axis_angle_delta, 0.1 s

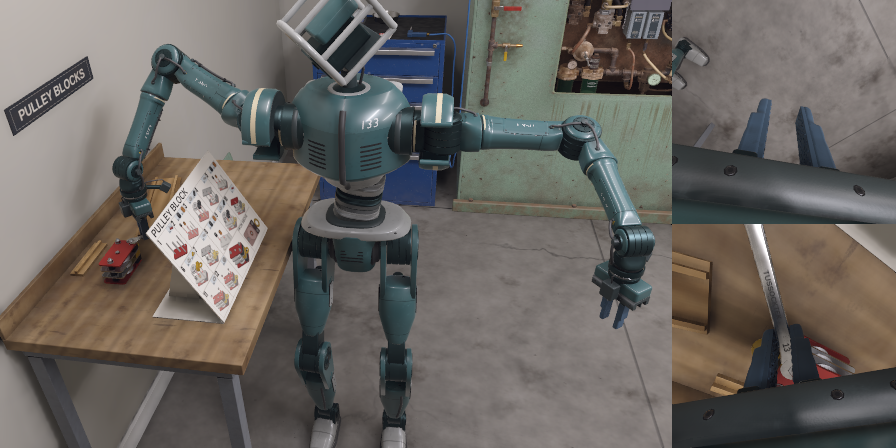R 100 -585 86, -1 0 -100, 72 69 0, 14. L 309 622 101, 0 0 -100, 80 60 0, 26. Base. Camera 1389 223 1042, -81 -16 -56, -17 98 -4

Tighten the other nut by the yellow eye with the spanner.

right position: 0.5 0.4 0.0; rotation: 0.00 -0.04 -1.00 6.8; gripper: 0.0
left position: 0.0 0.0 0.0
base: 0.0 0.0 0.0
